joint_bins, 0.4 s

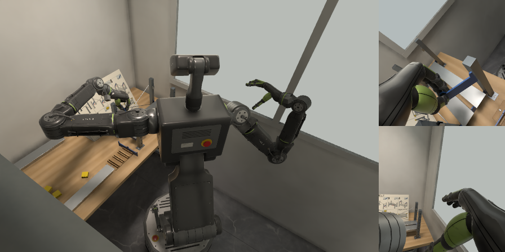R joints 155 139 -63 135 144 -95 27, 120 -318 1246, 40 65 -65, 81 7 58, 96, tips 15 -12 123, 21 106 124, 4 106 125, -13 107 122, -28 104 102. L joints 83 89 -82 119 120 -61 -46, 353 288 1034, 0 -7 -100, -35 93 -7, 0, tips 15 -40 124, 23 -54 125, 7 -53 125, -10 -43 56, -22 -42 51. Torso joints 457. Base. Camera -661 222 1863, 69 -22 -69, -23 -97 8

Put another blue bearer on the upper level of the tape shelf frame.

128 128 128 128 128 128 128 255 128 128 128 128 128 128 128 128 128 128 128 128 128 128 128 125 129 126 129 127 133 124 0 128 128 128 128 128 128 128 128 128 128 128 128 128 128 128 128 128 128 128
